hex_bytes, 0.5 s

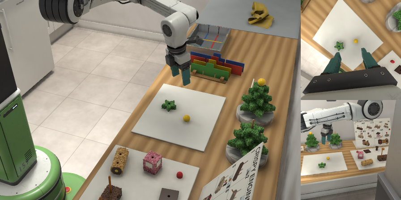R 115 760 1170, 16 98 8, 50 -1 -87, 64. Base. Camera 971, 0 60 80, 100 0 0

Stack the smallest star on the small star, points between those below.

66B4D8C1686080C562525800800800
